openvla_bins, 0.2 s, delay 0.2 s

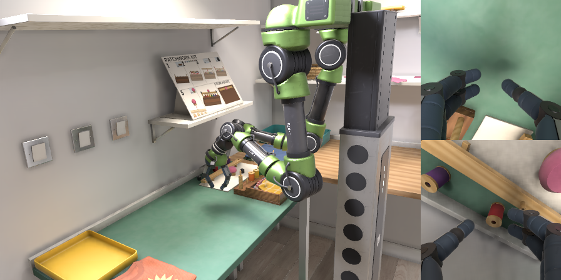R 62 92 1797, -29 81 51, -1 53 -85, 43, tips 0 -30 146, 12 30 146, -12 29 146. L 29 183 1376, 5 96 28, -96 -3 28, 27, tips 0 23 146, 12 -21 147, -12 -22 147. Base. Camera 670, -6 -96 -28

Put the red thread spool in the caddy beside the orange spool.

120 136 133 111 134 112 87 128 128 128 128 128 128 128 128 128 128 128 128 128 128 128 54 128 128 128 128 128 128 128 128 128 128 128 128
